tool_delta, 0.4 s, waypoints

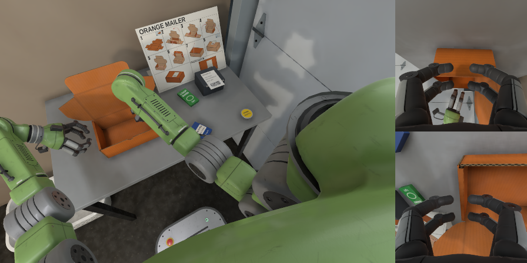R -197 619 456, 0 95 33, -89 15 -44, 23, tips 18 -20 131, 18 19 130, -18 20 130, -18 -20 130. L -432 631 335, 57 76 30, -46 0 89, 26, tips 18 21 131, 18 -21 130, -18 -21 130, -18 21 130. Base. Camera 1515, 0 86 51, 100 0 0

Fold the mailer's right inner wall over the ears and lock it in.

R487500495531532492499t500500500i500500500m500500500r500500500 L501501500500500500501t500500499i500499500m500499500r500500500 B500500500
